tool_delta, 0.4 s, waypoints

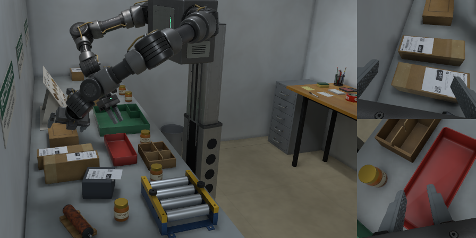R -269 624 1611, 50 83 -26, -45 0 -89, 32. L -411 527 1268, -46 66 59, 88 27 38, 110. Base. Camera 1570, 1 35 94, 100 -4 0

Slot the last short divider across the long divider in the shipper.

R500500500500500500500 L500502499500500500500 B501500424
